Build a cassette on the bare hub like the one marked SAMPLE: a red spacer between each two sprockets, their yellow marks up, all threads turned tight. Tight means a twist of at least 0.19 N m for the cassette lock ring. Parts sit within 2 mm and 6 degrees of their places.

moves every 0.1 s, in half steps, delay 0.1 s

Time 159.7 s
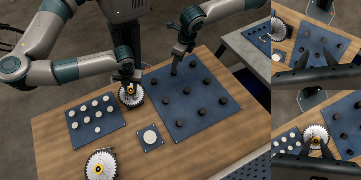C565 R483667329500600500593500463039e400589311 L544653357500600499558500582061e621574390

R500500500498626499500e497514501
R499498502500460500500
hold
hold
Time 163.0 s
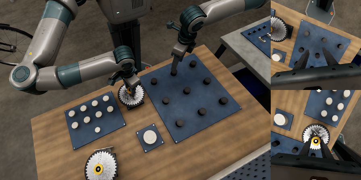C565 R483667329500600500438500578039e399601313 L544653357500600499558500582061e621574390

R499498502500418500500
R499498502498394499500e497484498
R499498502498378499500
R499498502500372500500
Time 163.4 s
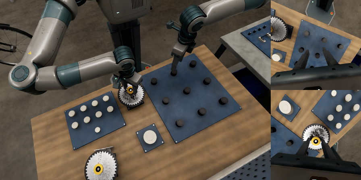C565 R482667329500600500407500537051e399599312 L544653357500600499558500582061e621574390

R501498503500372500500
R501498503500372500500e499484497
R501498503500370500500
R499498502499370502500
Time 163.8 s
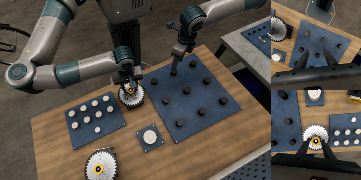C565 R483667329500600500409500459051e399596312 L544653357500600500558500582061e621574390

R499498502500370500500
R499498502500372500500e501484498
R499498502500372500500
R499498502500372500500
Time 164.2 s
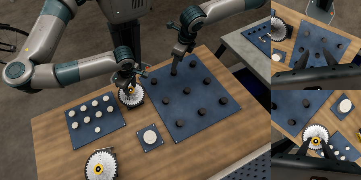C565 R482667329500600500466500406051e399594312 L544653357500600499558500582061e621574390

R501498503500370500500
R501498503500370500500e504484498
R501498503499370502500
R499498502499372502500
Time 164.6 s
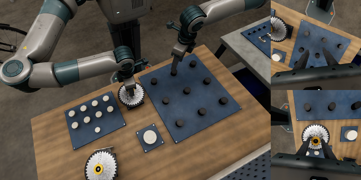C565 R483667329500600500545500410051e400591311 L544653357500600500558500582061e621574391

R499498502500372500500
R498500503500372500500e500490500
R498498503500370500500
R499498502500370500500
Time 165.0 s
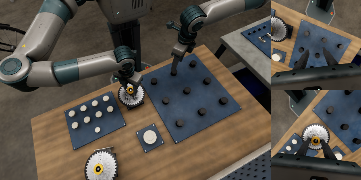C565 R483667329500600500592500460051e400590311 L544653357500600499558500582061e621574391

R501498503499372502500
R499498502499372502500e504484498
R501498503499372502500
R499498502500370500500
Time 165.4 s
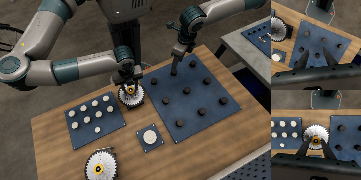C565 R483667329500600500588500547051e400587311 L544653357500600500558500582061e621574390

R499498502500370500500
R499498502500374500500
R499498502499394502500e508488498
R501498503499424502460
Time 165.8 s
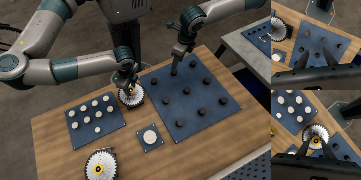C565 R482667329500600500528500596051e401585311 L544653357500600499558500582061e621574390

R501498503500476500460
R499498502500526500460
R499498502500574500490
R499500502500606500490
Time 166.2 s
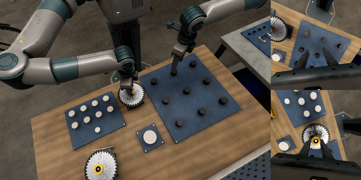C565 R483667329500600500518500598040e401585311 L544653357500600499558500582061e621574391

R499500502501624498490e499512502
R499500502501630498500
R499500502500630500500
R499500502500630500500
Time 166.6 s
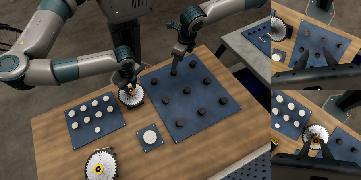C565 R483667329500600500581500559040e401587311 L544653357500600499558500582061e621574390

R499500502499630497500e499512502
R499500502499632497500
R499500502498632499500
R499500502501630498500
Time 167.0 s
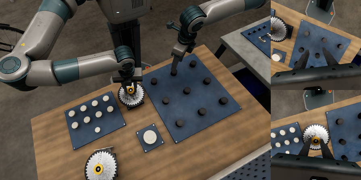C565 R483667329500600500598500482040e400589311 L544653357500600499558500582061e621574390

R499500502499630497500e499510502
R499500502499630497500
R499500502498630499500
R499500502498630499500
